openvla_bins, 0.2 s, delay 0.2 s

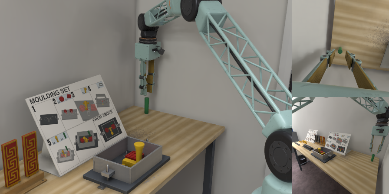R 5 -40 1943, -2 95 31, -53 25 -81, 47. Base. Camera 702, 2 -95 -31

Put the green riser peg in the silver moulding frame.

129 140 132 128 128 128 68 128 128 128
